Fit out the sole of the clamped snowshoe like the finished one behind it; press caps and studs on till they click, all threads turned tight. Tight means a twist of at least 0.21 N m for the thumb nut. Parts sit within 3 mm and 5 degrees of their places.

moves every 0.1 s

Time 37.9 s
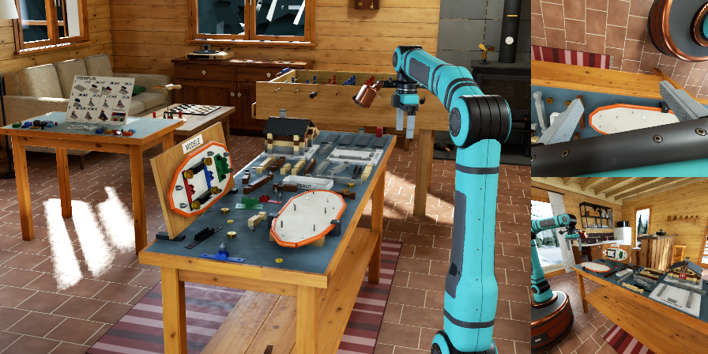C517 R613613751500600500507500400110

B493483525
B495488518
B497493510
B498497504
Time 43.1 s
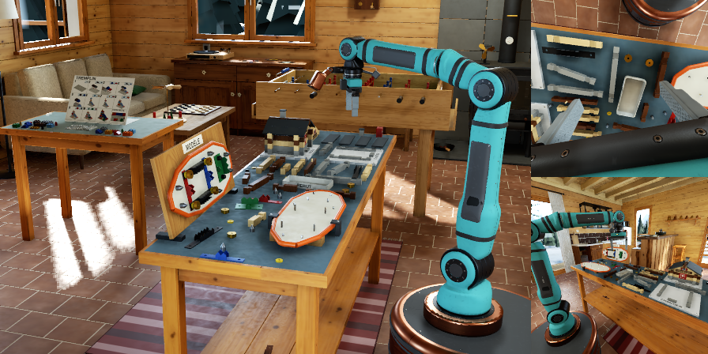C517 R579613838501600501507501400110

R461499467
R472498475
R483498485
hold
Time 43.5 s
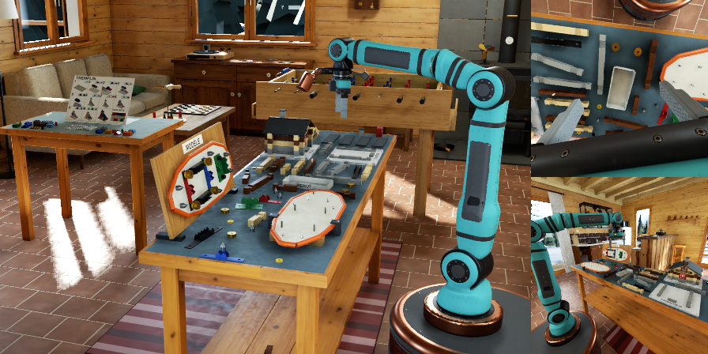C517 R570613830500600500506500400110

hold
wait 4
R502498498
hold
hold
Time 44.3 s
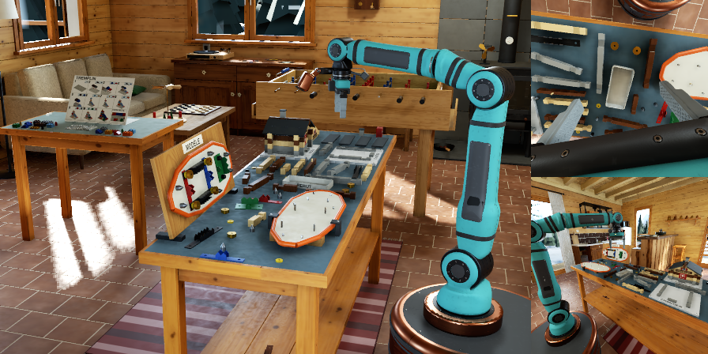C517 R570613830500600500506500400110

R494505494500501501460
R484514488500503503460
R470526479500505505460
R459535472500506507460
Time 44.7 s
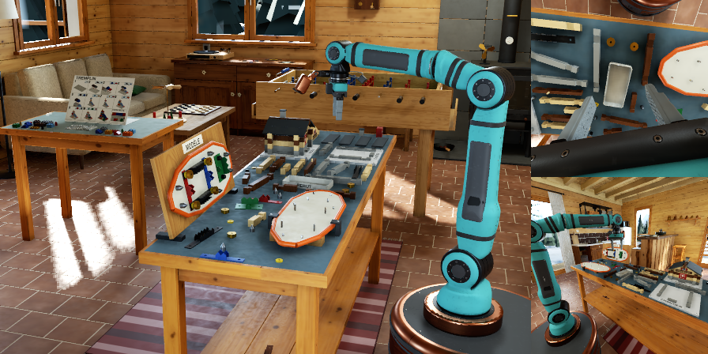C517 R566617827498600500503500400064

R451542466500508509466
R447546464500509511500
R445547462501510512500
R444547462501510513500
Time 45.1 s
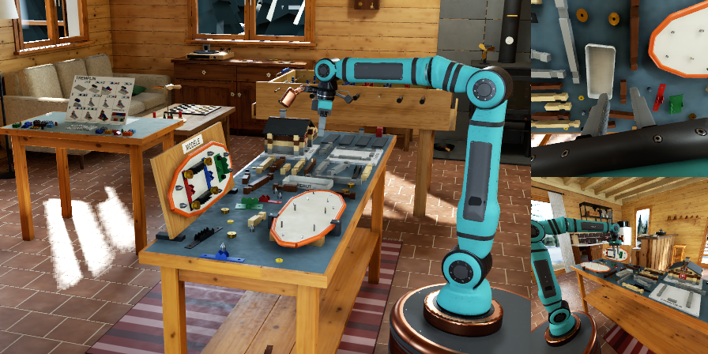C517 R549631817488599501494500400030

R444547461501510513500
R444546461501510513500
R444545460502510513500
R444543458502510513500
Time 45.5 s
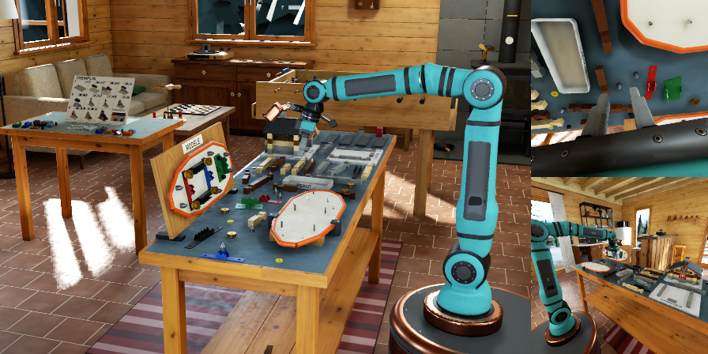C517 R531647805475597505483500401030

R446541457502509512500
R450538459502508511500
R457538468502507510500
R464538479502506508500
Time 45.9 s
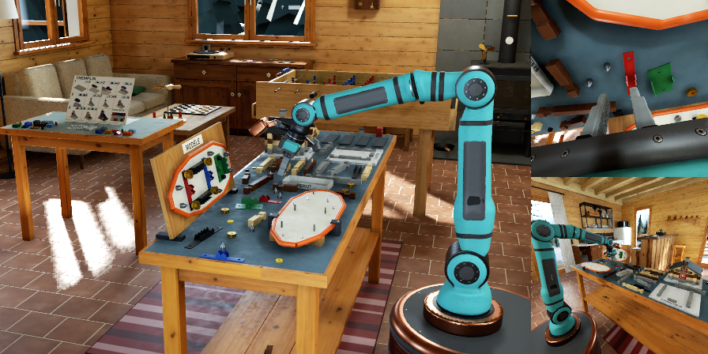C517 R514660792465593510473500404030

R474534489502505506500
R482527496501503505500
R491517499
hold
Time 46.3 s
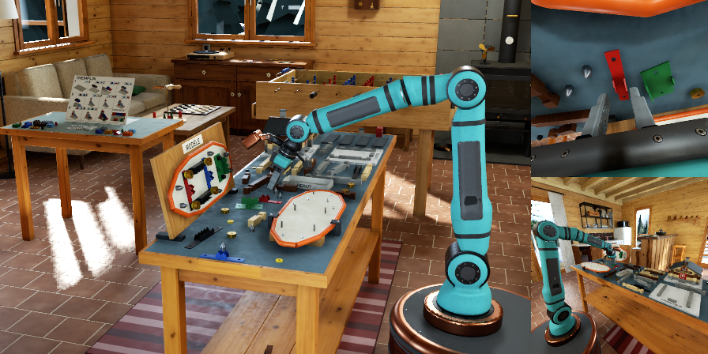C517 R507670789460591513469500405030

hold
hold
hold
R497506501500501500500
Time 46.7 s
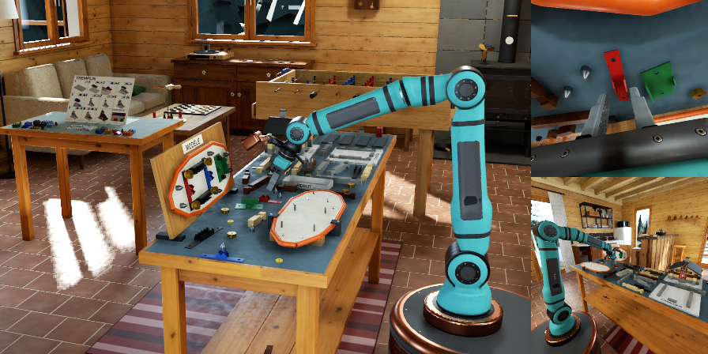C517 R507671789459591513469500405030

R494513502500502500500
R490521503
R489524503
R491522503
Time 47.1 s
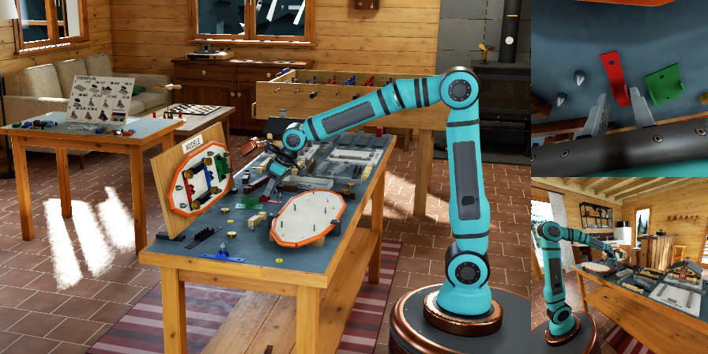C517 R504676790460591513468500405030

R493518502
R496511502
R498505501
R499501500
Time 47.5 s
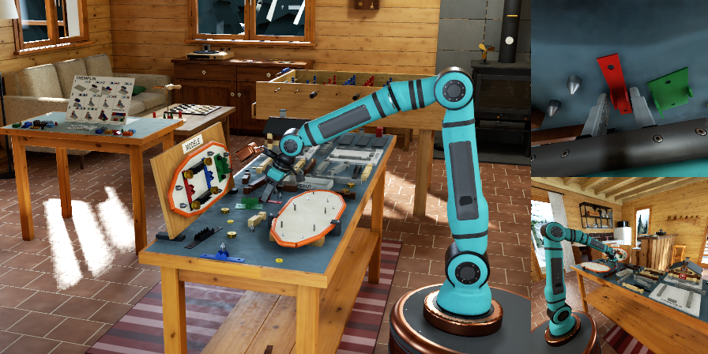C517 R502682791460591513467500405030

hold
R500499499501500500470
hold
hold
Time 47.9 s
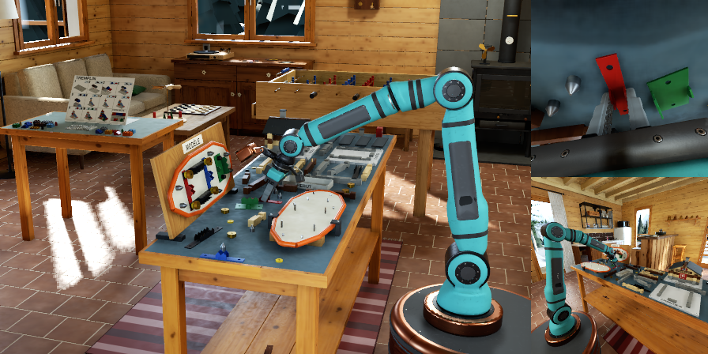C517 R502682791460591514467500405021

hold
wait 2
R507486498
R512474495
R520458488
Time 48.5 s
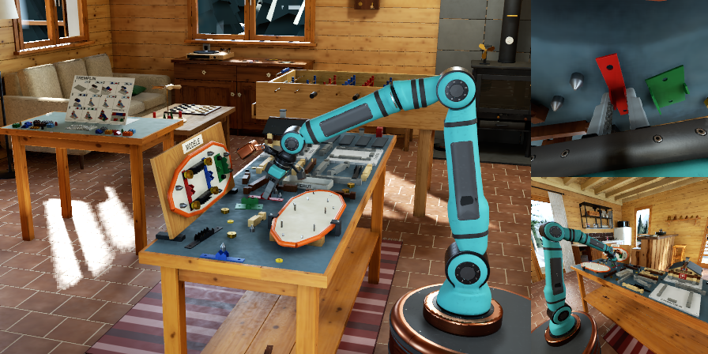C517 R503677790460591514467500405021

R524451481
R525453471
R525459461
R522471449
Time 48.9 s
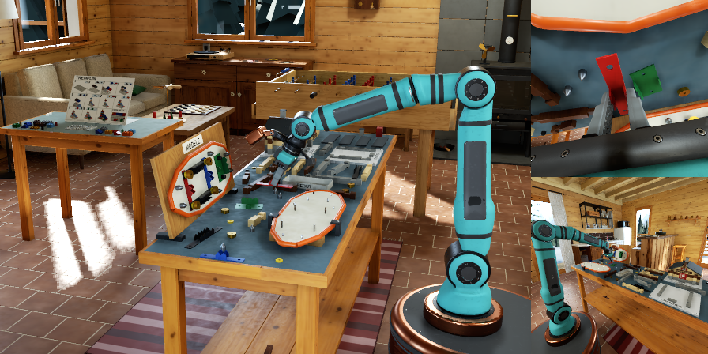C517 R511663781460590514467501405021

R520482439499499500500
R519491429
R519495421499498500500
R519498415
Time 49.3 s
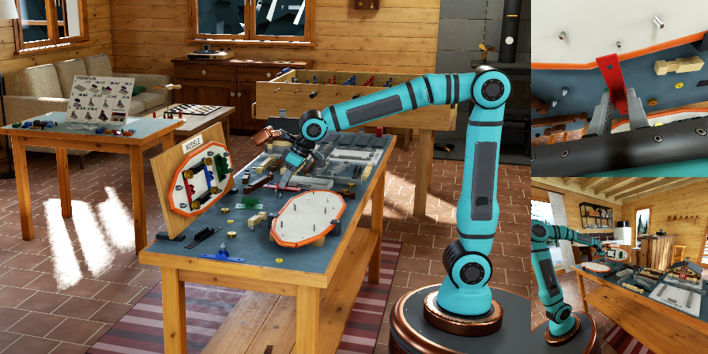C517 R516660762460590514468500405021

R519499412
R519499412499498500500
R518499412
R518499412
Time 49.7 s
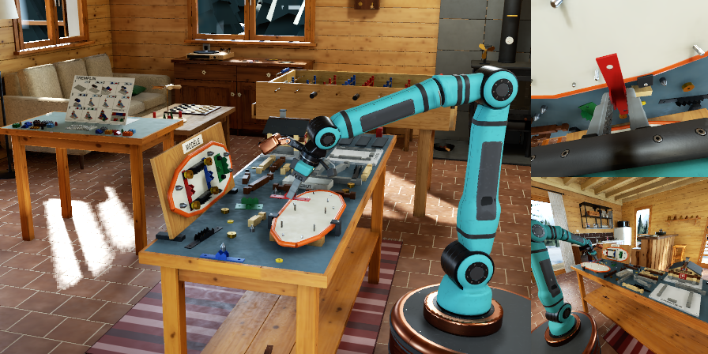C517 R523660731459590513470500405021

R518500414499499499500
R516502421
R513504431499499499500
R508508448499499500500
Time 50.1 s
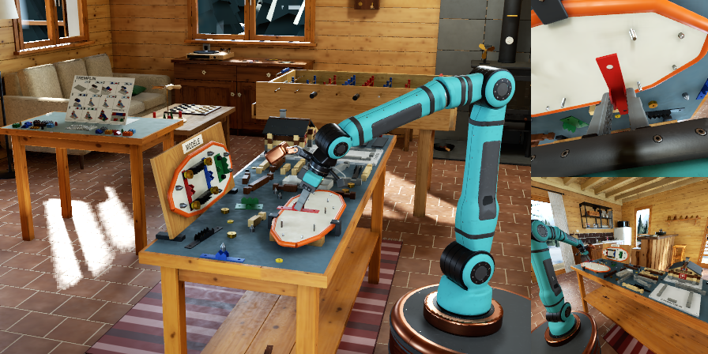C517 R528661706460591513471501404021

R504510464
R501509480
hold
hold
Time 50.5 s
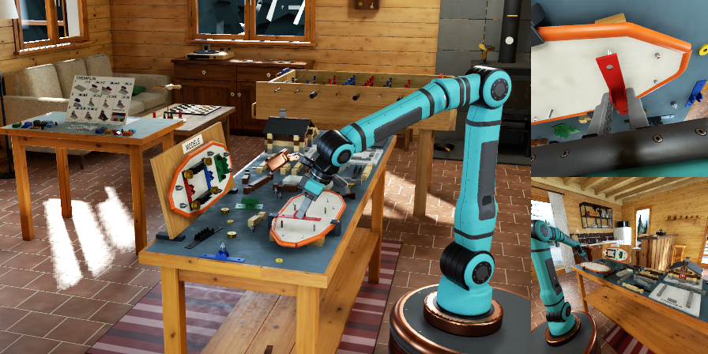C517 R528664699460591512471500404021

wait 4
R500498501
hold
hold
R500499501
hold
R501499501
hold
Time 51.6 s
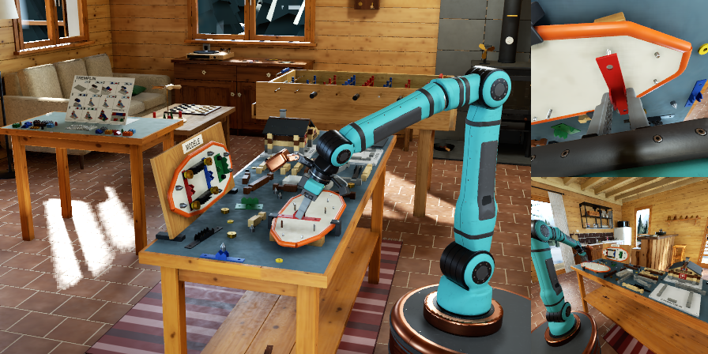C517 R528664699460591512471500404021

R501502501
R499507502
R498511502
R498510502
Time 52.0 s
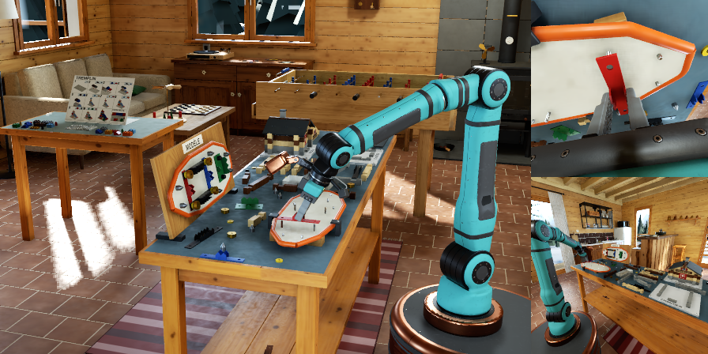C517 R528666700459591512471500404021

R500509501
R501510501
R501513501
R501514501
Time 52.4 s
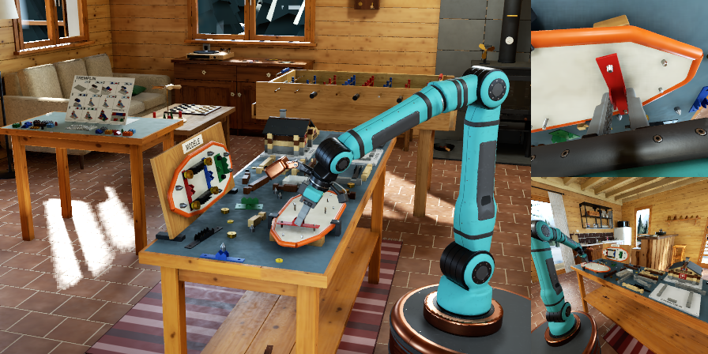C517 R527669700459591512471500404021

R501512500
R501507500
hold
hold
hold
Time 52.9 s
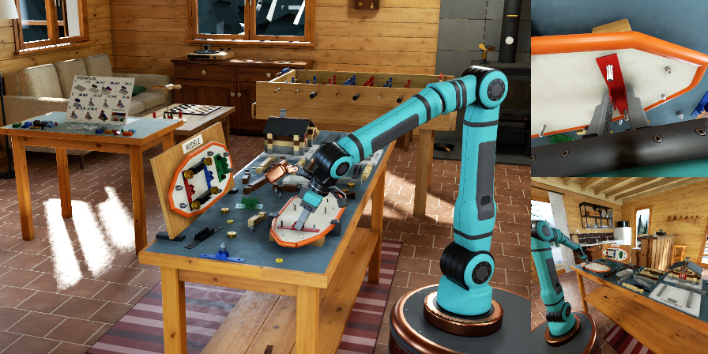C517 R527673700459591512471500404021

R501499501500499500510
R501499501500499500509
hold
hold
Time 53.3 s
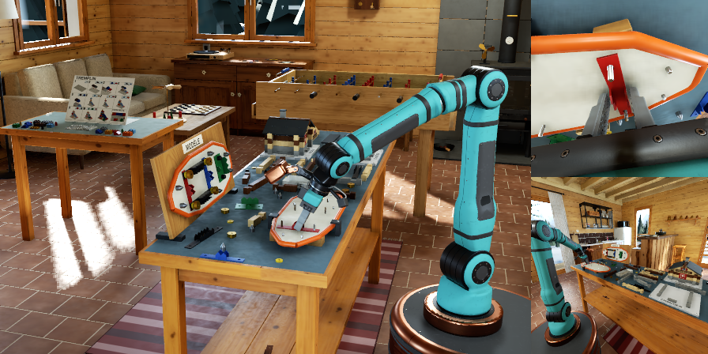C517 R527673700459591512472500404030

R503493500
R507483498
R508474495500500499500
R505469491500500498500
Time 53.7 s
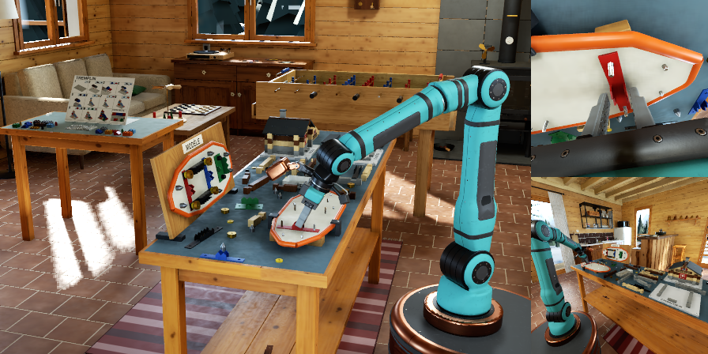C517 R528670700459591512472500404030

R492471485499500496500
R474477478498500494500
R456485472497500492500
R442493467497500489500
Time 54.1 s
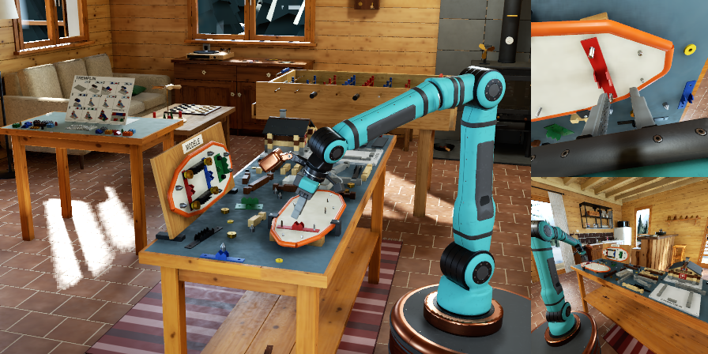C517 R523661693465593510472500404030

R435497464496500488500
R431499463496500487500
R431499463496500486500
R431499464496500486500
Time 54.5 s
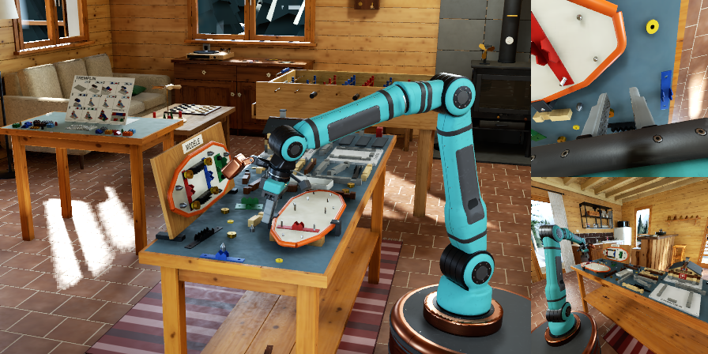C517 R501661681479597507472501404030

R433502465496500487500
R438505468496500489500
R447512473496500490500
R458520478497500492500
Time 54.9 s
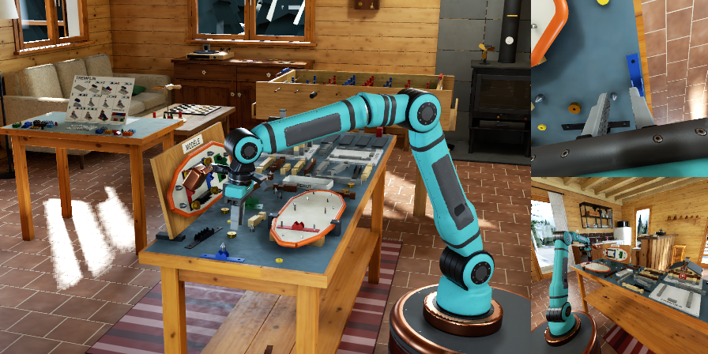C517 R483662671491600503472501404030

R471525485497500493500
R483526491498500495500
R492520496
R498512499
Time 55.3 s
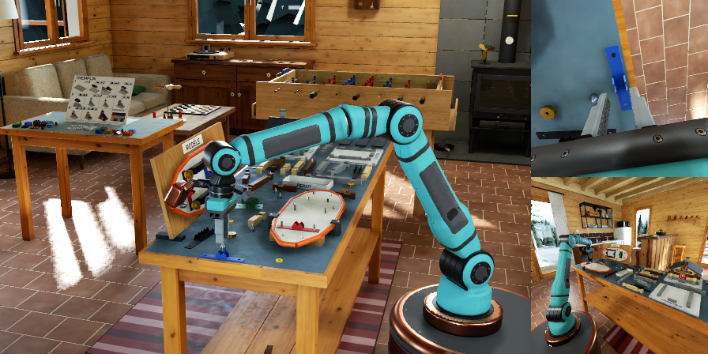C517 R473671666500600501472501404030

hold
hold
hold
hold
R501505501
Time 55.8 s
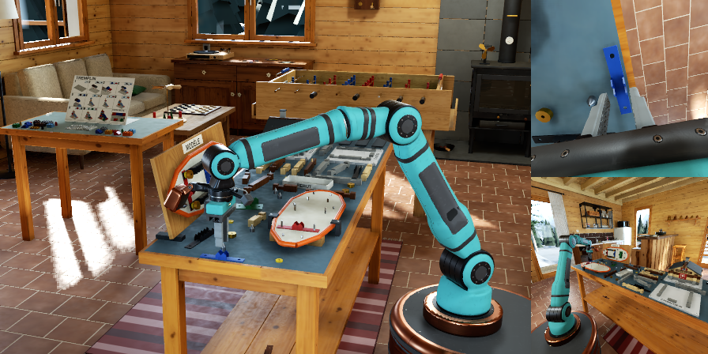C517 R473672666500600501472500404030

R501512501
R501520501
R501523501
R501521501
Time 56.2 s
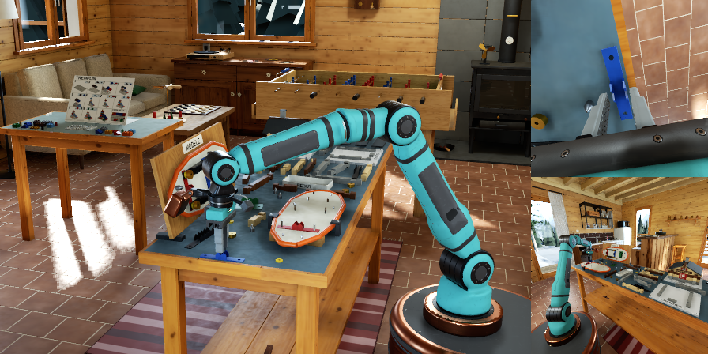C517 R473678666500600501472500404030

R501517501
R501510501
R501505501
hold
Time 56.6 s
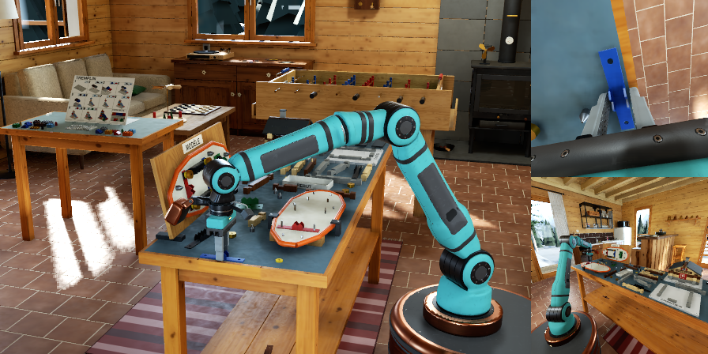C517 R473683666500600501472500404030

hold
R500499501499500500470
hold
hold
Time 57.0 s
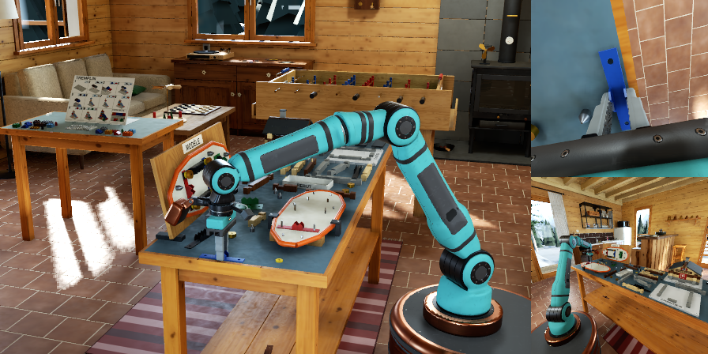C517 R473683666500600500472500404021

R501499501500500500500
hold
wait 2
R501487501
R501473502
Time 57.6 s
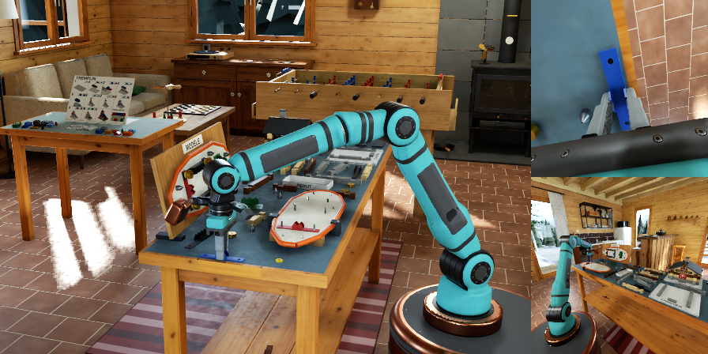C517 R473682666500600500472500404021

R504458505
R509450510
R515452516
R522460524
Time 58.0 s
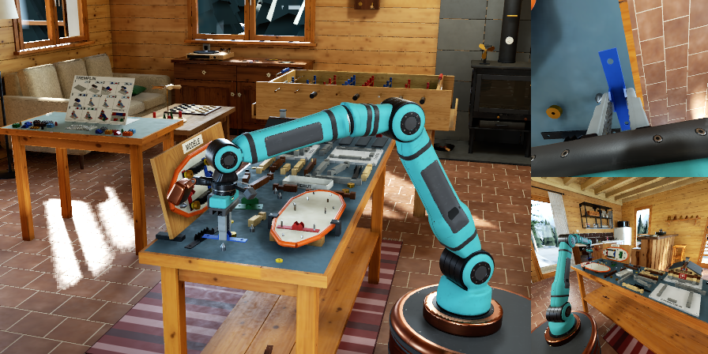C517 R476667669500600500472500404021

R530472532
R537481540
R545489548
R551494556
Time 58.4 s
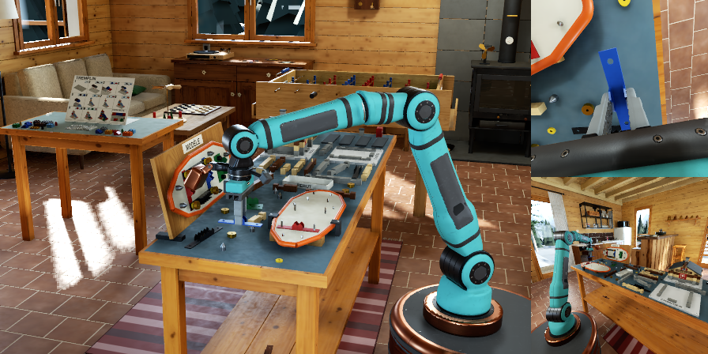C517 R487662681500600500472500404021

R555497561
R557498562
R558499563
R558499562
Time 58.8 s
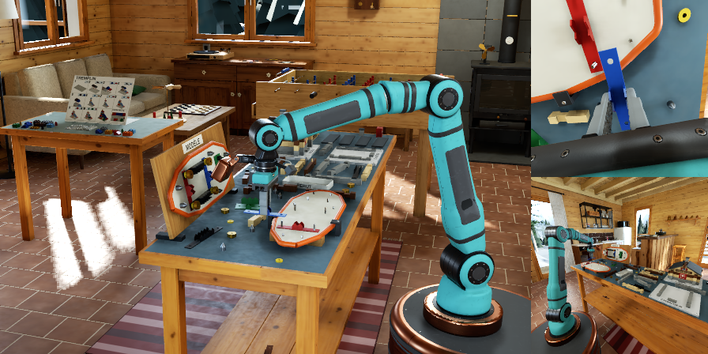C517 R503661699500600499472499404021

R558499563
R558498562
R557498562
R555499560
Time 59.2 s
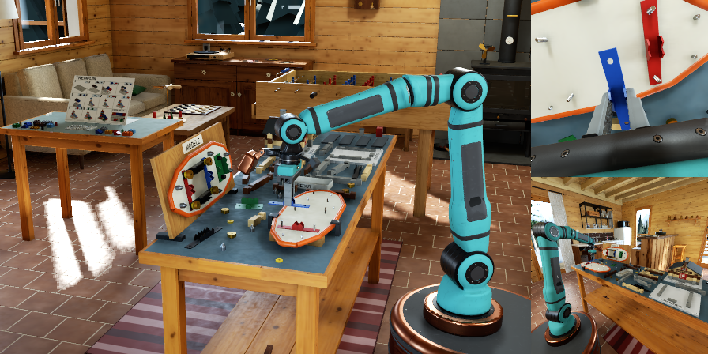C517 R523661721500600499472499404021

R550501555
R544504547
R533507535
R523509524
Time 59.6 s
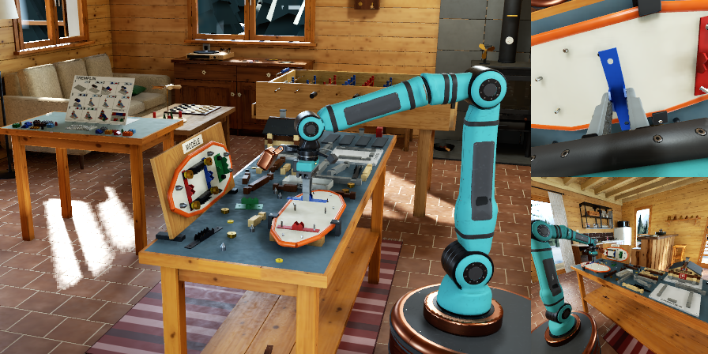C517 R536663736500600499472499404021

R513508513
hold
hold
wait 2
R501504500
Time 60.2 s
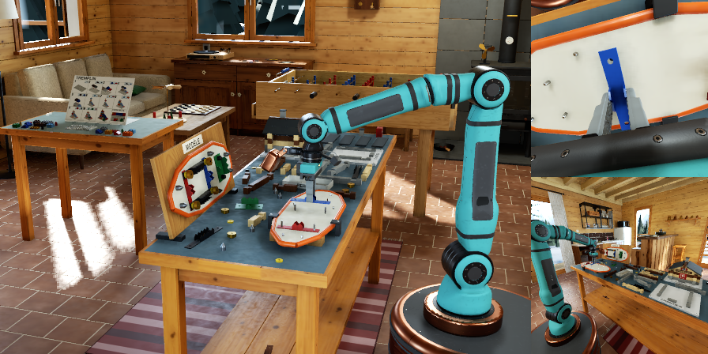C517 R539665738500600500472500404021

R501509500
R501511500
R501509500
R501510500
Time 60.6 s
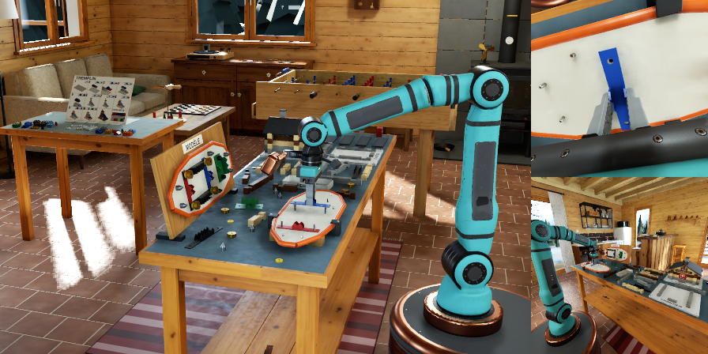C517 R539668738500600500472500404021

R501512500
R501514500
R501514500
hold
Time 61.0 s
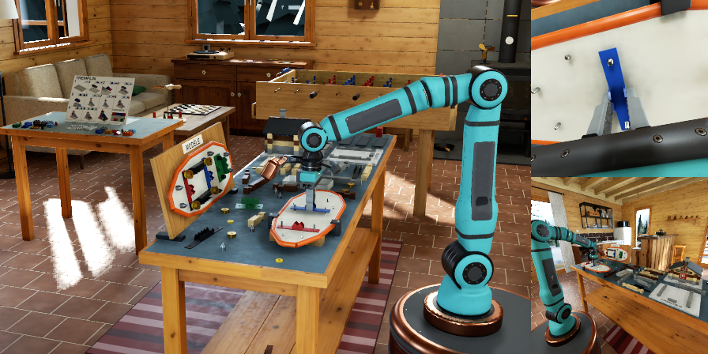C517 R539672738500600500472500404021

R501505500
hold
hold
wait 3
R501499500500500500510
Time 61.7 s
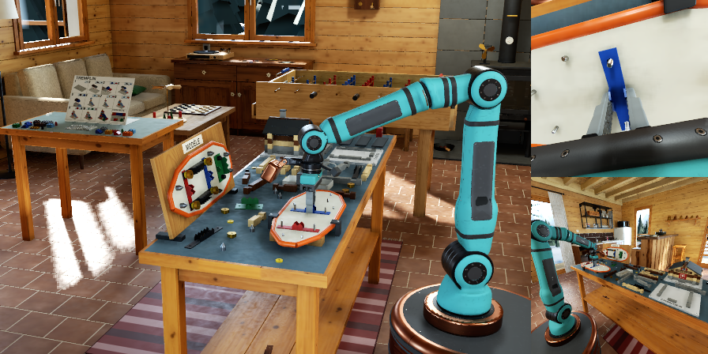C517 R539674738500600500472500404021

R501499500500500500509
hold
hold
R501492500
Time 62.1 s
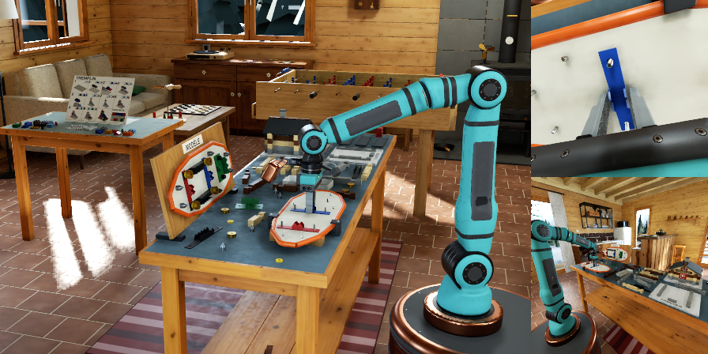C517 R539674738500600500472500404030

R501481501
R503471507500502500500
R507466517500505500500
R514470534500510500500
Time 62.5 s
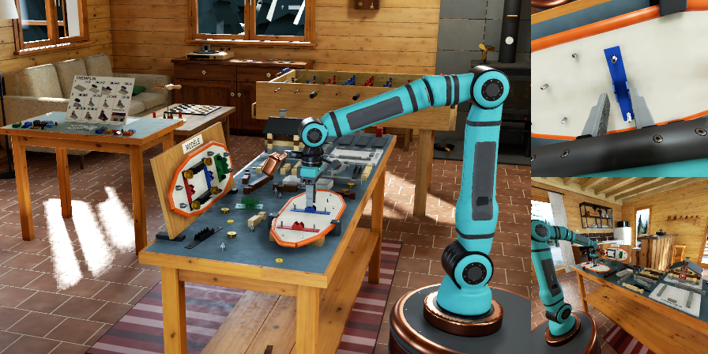C517 R539667740500600500470500405030

R522478552500514500500
R528486568500518500500
R532493577500521500500
R534497581501523500500
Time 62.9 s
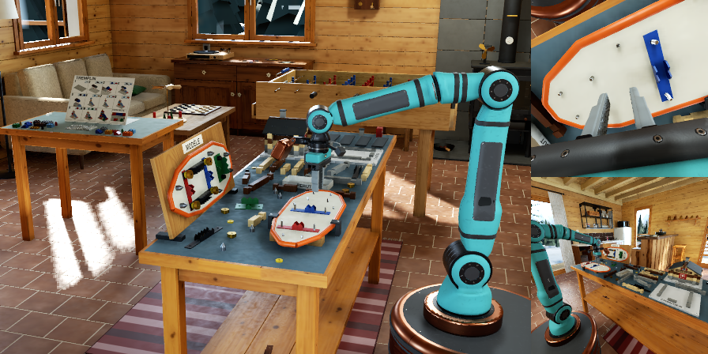C517 R545661756500600499457499410030

R535499583501525500500
R535499583501525500500
R535499584501526499500
R535499584501527499500
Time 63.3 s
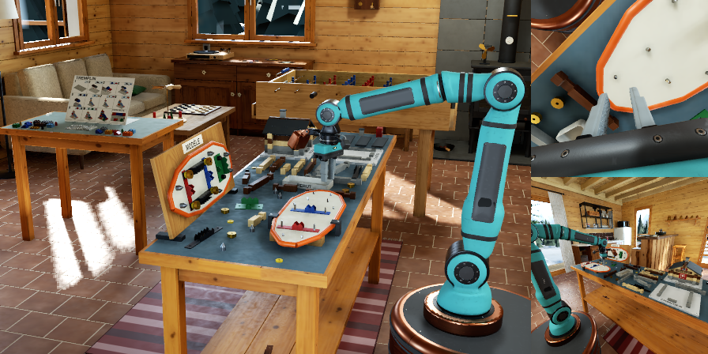C517 R557661785499600499431499427030

R534500584501527499500
R534500584501528500500
R535500584502528500500
R535499584502528499500
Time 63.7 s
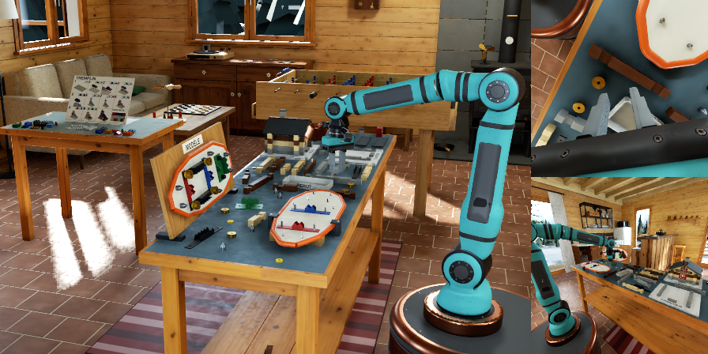C517 R567661812499600499412499452030

R535499584502527499500
R535499583501527499500
R535500584501526499500
R535500583501526499500
